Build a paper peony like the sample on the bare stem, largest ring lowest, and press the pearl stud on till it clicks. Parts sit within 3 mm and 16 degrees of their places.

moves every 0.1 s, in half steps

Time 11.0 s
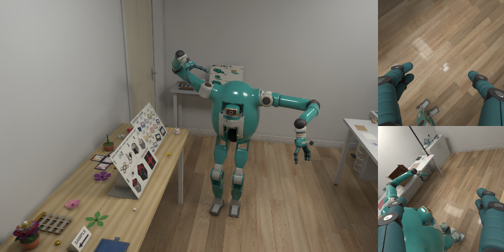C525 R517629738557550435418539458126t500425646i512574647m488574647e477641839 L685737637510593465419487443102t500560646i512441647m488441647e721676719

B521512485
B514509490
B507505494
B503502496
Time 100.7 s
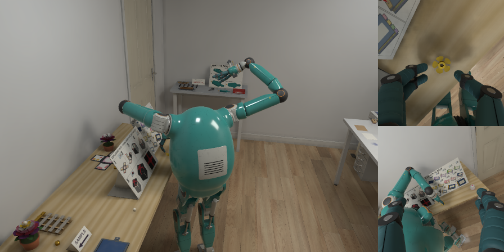C525 R550629726414550513536539585126t500425646i512574647m488574647e645641675 L465756700500600500592500538049t500534646i512467647m488467647e398669682

L503548503t500500501i500501500m500500501
L502536501t500496499i500503499m500503499
L500524500t500500499i500501500m500501500e503512503
L500512500t500500499e501502502
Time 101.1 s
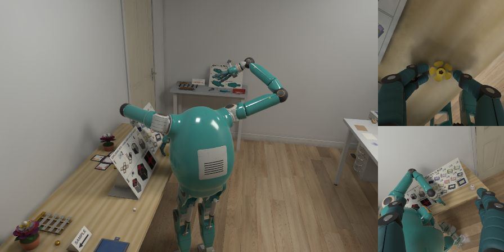C525 R550629726414550513536539585126t500425646i512574647m488574647e645641675 L465763700500600500592500539045t500531645i512469646m488469646e399674684

Lt500501500
hold
hold
L499498502t500496500i500505500m500505500
L499496502
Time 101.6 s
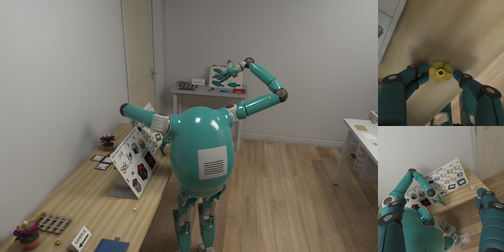C525 R550629726414550513536539585126t500425646i512574647m488574647e645641675 L465763700500600500592500539042t500530645i512471647m488471647e399674684

L498498501t500496500i500505500m500505500
Lt500496500i500505500m500505500
L500500500t500496500i500505500m500505500
Lt500496500i500505500m500505500
